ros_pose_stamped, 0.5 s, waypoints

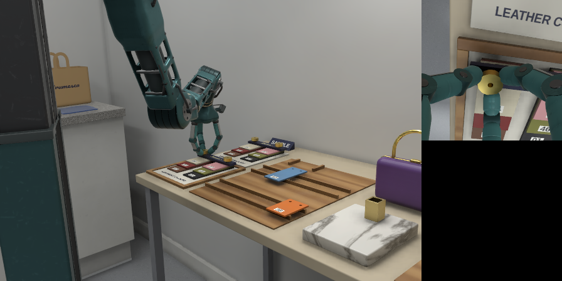R 331 411 842, 0 0 -100, 2 -100 0, 20, tips 0 -20 152, 15 9 152, -16 9 152. Base. Camera 4 -830 1193, 26 93 -24, 96 -28 -4
pose: {position: {x: 0.3314, y: 0.4107, z: 0.8418}, orientation: {x: 1.000, y: 0.009, z: -0.001, w: 0.002}}
gripper: {position: 0.0203}
thumb: {thumb_x: 0.0000, thumb_y: -0.0196, thumb_z: 0.1519}
index: {index_x: 0.0154, index_y: 0.0089, index_z: 0.1519}
middle: {middle_x: -0.0156, middle_y: 0.0090, middle_z: 0.1519}
base: {forward: 0.0000, left: 0.0000, turn_left: 0.000}

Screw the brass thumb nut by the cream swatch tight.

pose: {position: {x: 0.3307, y: 0.4115, z: 0.8427}, orientation: {x: 0.986, y: -0.167, z: 0.000, w: -0.001}}
gripper: {position: 0.0298}
thumb: {thumb_x: 0.0000, thumb_y: -0.0237, thumb_z: 0.1520}
index: {index_x: 0.0194, index_y: 0.0111, index_z: 0.1524}
middle: {middle_x: -0.0206, middle_y: 0.0121, middle_z: 0.1524}
base: {forward: 0.0001, left: 0.0000, turn_left: 0.000}
